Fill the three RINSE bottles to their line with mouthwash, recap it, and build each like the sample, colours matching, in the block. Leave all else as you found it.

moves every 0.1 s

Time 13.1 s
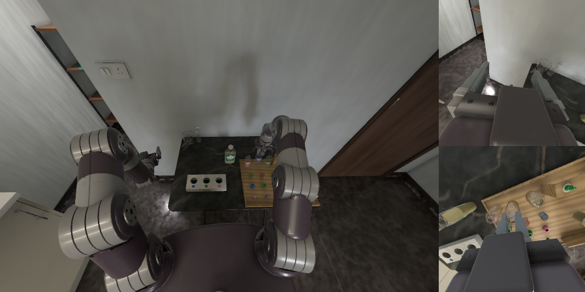C549 R567680394503599516599500483017e557580334 L407653373467536587594500535094e433565304 E494549

R487449495499497500500
R481455493499496500500
R472467491499494500500
R463479487499492501500
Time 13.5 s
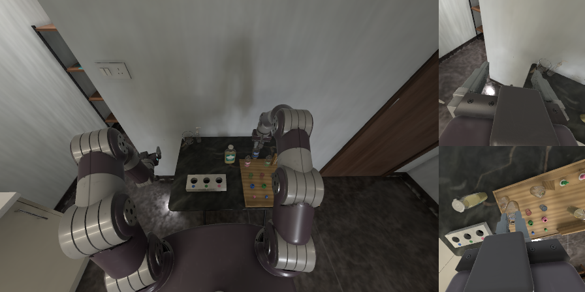C549 R557663391502599515600500491017e552567327 L407653373467536587594500535094e433565305 E494549

R455490485500490501500
R449498483500488500500
R447503482499488500500
R448505482499488501500
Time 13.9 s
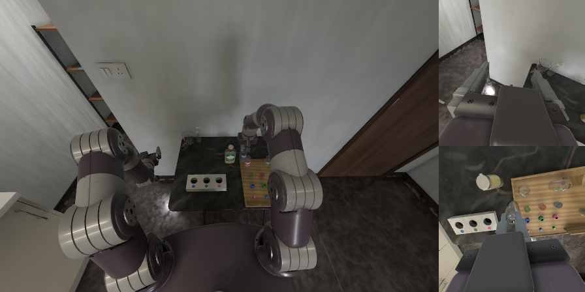C549 R536663385500599515600499507017e542562323 L407653373467536587594500535094e433565305 E494549

R448506482500487501500
R448507482500487501500
R448508481500487501500
R448508481500487501500
